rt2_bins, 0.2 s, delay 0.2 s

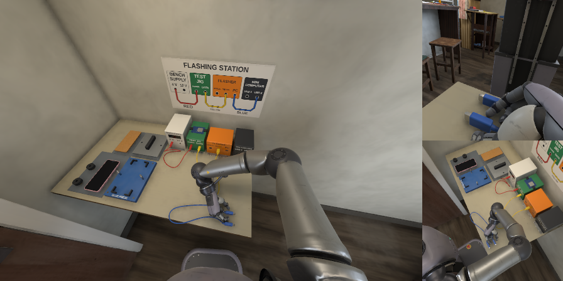R 293 -52 12, -7 -66 -75, -99 10 0, 14, tips 13 21 104, 13 58 105, 5 36 63, -8 34 55. Base. Camera 130 3 624, 67 4 -75, 5 -100 0

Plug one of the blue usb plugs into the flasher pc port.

0 128 128 128 128 128 128 237 128 130 128 128 126 128 128 128 128 128 128 128 128 128 128
